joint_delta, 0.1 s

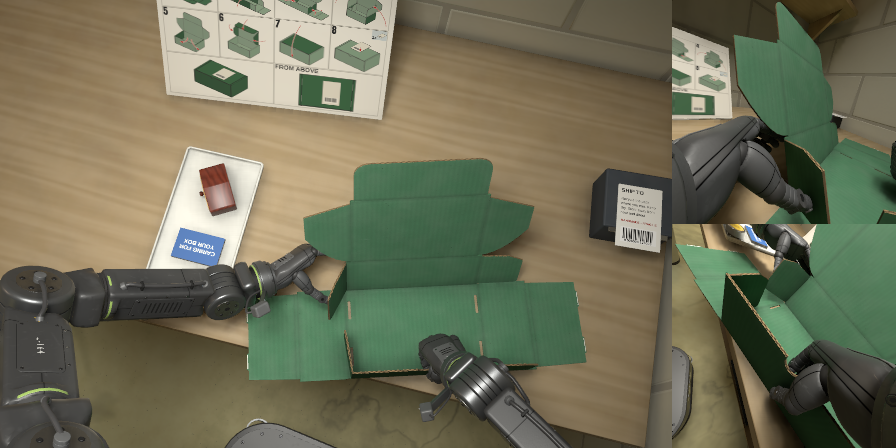R joints 39 50 -78 110 43 -49 23, 386 -133 850, -19 -8 -98, 71 68 -19, 0, tips 15 31 103, 16 42 104, 3 38 102, -10 37 100, -23 40 91. L joints 39 44 -92 87 72 23 39, 470 65 877, 9 -86 -50, -96 6 -27, 73, tips 13 3 104, 18 -82 105, 3 -83 105, -10 -82 102, -23 -83 89. Torso joints 841. Base. Camera 194 -38 2043, 30 12 -95, 37 -93 0

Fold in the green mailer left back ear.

R495495496487497508497500t502530483i500485492m501496498r500500500l501500500 L435472566507582499398480t500482501i499510501m500505500r500503500l500502501 T499 B500500500
